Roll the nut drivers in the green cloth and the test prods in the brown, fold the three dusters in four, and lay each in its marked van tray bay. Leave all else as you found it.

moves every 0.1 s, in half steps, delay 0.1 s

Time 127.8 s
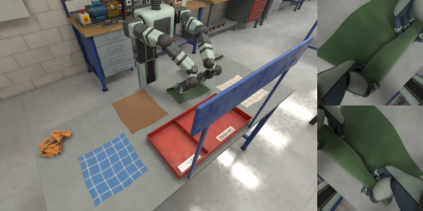C545 R534677479452521585512598483023t513522604i517564605m503551606r489553603e508599479 L565677501435521573487402517025t513477604i517436605m503444606r489440602e569604526

R498500501m500511499r501511498 Li500498500m501492499r500496500
R498502501r501509498 L499500503t500502500
Rr500505499 L501502502i500501500
R500502500r500500501 L501504502m500497500
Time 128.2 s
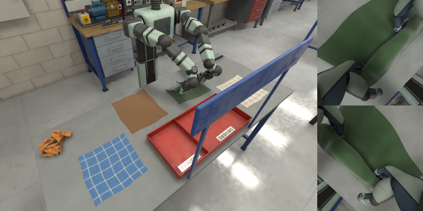C545 R534677479452521585512598483039t513513605i517566605m503563605r490567602e508600480 L565677501434520573488402517040t512487605i518432605m503437605r489434602e568604526

R500502500500498500500m500503500r500497501 L500504500i500502500m500496500
R500502500 Li500502500m500495500
Rm500505500 Li500502500m500493500
hold
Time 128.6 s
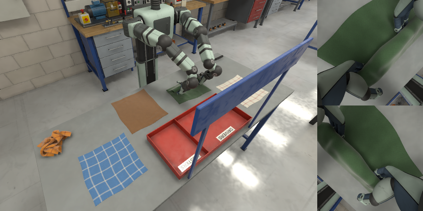C545 R534678479451521585512598483039t513513605i517566605m503563605r490567602e508601480 L565677501434521573488402517038t512487605i517433605m503438605r489434602e568605526

Ri501500500m501506500 Li500502500m500492500
Lm500491500
Rm501507500
R500502500 L501504502m500490500
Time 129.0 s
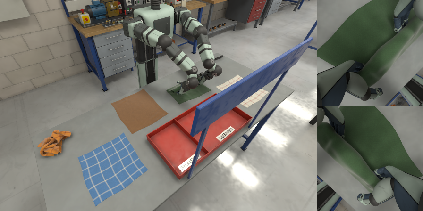C545 R534678479452521585512598482039t513513605i518566605m504563605r490567602e508601480 L565677501434521572487402517039t512487605i517434606m503437605r489434602e568605526

Rm500508500 Li501502500
Li501502499m500489499
Ri499500500r499499500
Rm500508500 Li500502499m500489499
